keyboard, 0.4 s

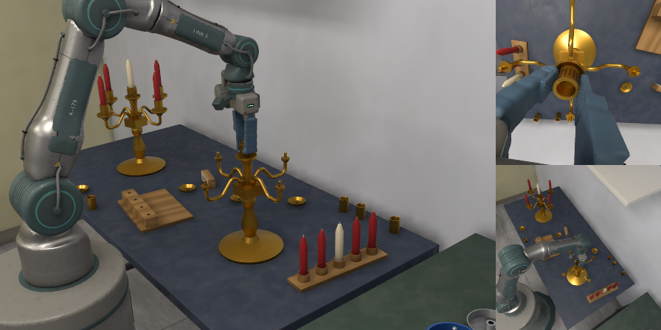R -36 544 1427, 0 100 0, -39 0 92, 32. Base. Camera 841, -2 39 92, 100 5 0

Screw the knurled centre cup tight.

> d13 s2 e47 x32
